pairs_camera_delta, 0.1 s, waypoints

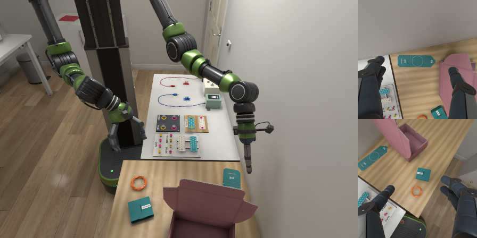R -183 86 801, 28 94 21, -79 35 -50, 95, tips 0 -57 146, 12 56 147, -12 56 147. L 264 125 783, 30 74 60, -27 67 -69, 126, tips 0 75 145, 12 -74 147, -12 -74 147. Base. Camera 1692, 3 -73 -68

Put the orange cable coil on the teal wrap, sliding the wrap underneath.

R: position x=+0 y=+11 z=+10 rotation rx=-0.2 ry=-0.1 rz=-0.2 grip=+1 thumb thumb_x=+0 thumb_y=-1 thumb_z=+0 index index_x=+0 index_y=-1 index_z=+0 middle middle_x=+0 middle_y=-1 middle_z=+0 | L: position x=+0 y=+11 z=+10 | base forward=+0 left=+0 turn_left=+0.0
